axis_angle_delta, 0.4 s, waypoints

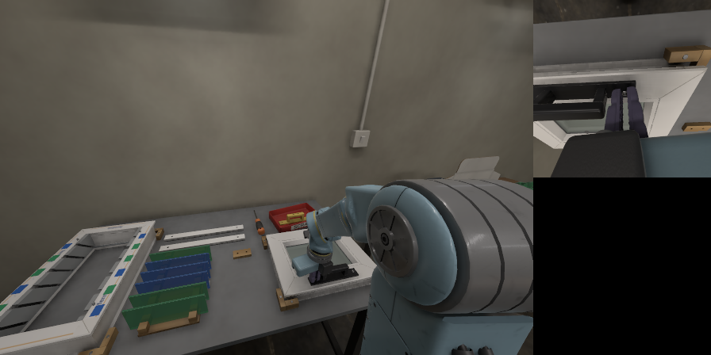R 369 -63 63, 0 0 -100, -15 99 0, 7. Camera 30 165 558, 90 -20 -40, -22 -98 0

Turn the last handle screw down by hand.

position: 0.0 0.0 0.0; rotation: -0.04 -0.16 -0.99 3.0; gripper: 0.0
